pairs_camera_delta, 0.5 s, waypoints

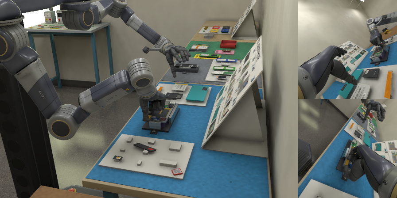R 1 67 1072, 3 91 41, 31 -40 86, 11, tips 17 28 107, 18 64 109, 7 45 64, -10 42 58, -21 40 53. L 123 -133 1308, 24 88 -42, -16 46 87, 96, tips 15 12 123, 21 -106 124, 4 -106 125, -13 -107 122, -28 -104 102. Base. Camera 528, -4 -91 -40

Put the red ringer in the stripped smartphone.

R: position x=+0 y=+1 z=+0 rotation rx=+0.1 ry=+0.2 rz=-0.3 grip=+8 thumb thumb_x=+0 thumb_y=-5 thumb_z=-1 index index_x=-1 index_y=+7 index_z=-1 middle middle_x=+0 middle_y=-1 middle_z=+6 ring ring_x=+0 ring_y=-1 ring_z=+6 little little_x=+0 little_y=+0 little_z=+3 | L: position x=+0 y=+0 z=+0 | base forward=+0 left=+0 turn_left=+0.0
